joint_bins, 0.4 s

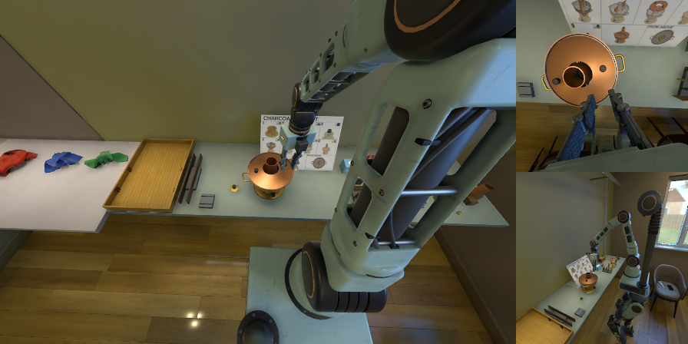R joints -2 13 3 124 1 42 -13, 405 42 969, 0 3 -100, 31 -95 -3, 31. Torso joints 367. Base. Camera -8 139 1493, 58 3 -81, 5 -100 0

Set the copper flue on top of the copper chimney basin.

128 131 128 132 128 121 128 58 128 128 128 128
